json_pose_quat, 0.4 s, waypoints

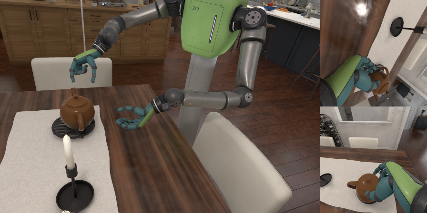R 679 -194 220, 39 45 -80, 76 -65 0, 40, tips 15 9 124, 15 84 125, 6 45 70, -10 41 61, -22 40 55. L 666 16 140, 57 -82 3, -29 -17 94, 33, tips 15 -23 124, 21 -71 125, 4 -71 125, -13 -71 121, -27 -73 109. Camera 1132 518 640, -69 -48 -54, -62 77 12
{"right": {"position": [0.679, -0.194, 0.220], "rotation": [0.130, -0.863, -0.397, -0.285], "gripper": 0.040, "thumb": [0.015, 0.009, 0.124], "index": [0.015, 0.084, 0.125], "middle": [0.006, 0.045, 0.070], "ring": [-0.010, 0.041, 0.061], "little": [-0.022, 0.040, 0.055]}, "left": {"position": [0.666, 0.016, 0.140], "rotation": [0.639, 0.690, 0.094, 0.327], "gripper": 0.033, "thumb": [0.015, -0.023, 0.124], "index": [0.021, -0.071, 0.125], "middle": [0.004, -0.071, 0.125], "ring": [-0.013, -0.071, 0.121], "little": [-0.027, -0.073, 0.109]}}

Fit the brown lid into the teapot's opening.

{"right": {"position": [0.626, -0.194, 0.245], "rotation": [0.131, -0.863, -0.398, -0.283], "gripper": 0.071, "thumb": [0.015, -0.011, 0.124], "index": [0.015, 0.106, 0.124], "middle": [0.006, 0.044, 0.074], "ring": [-0.010, 0.040, 0.066], "little": [-0.021, 0.039, 0.060]}, "left": {"thumb": [0.015, -0.023, 0.125]}}
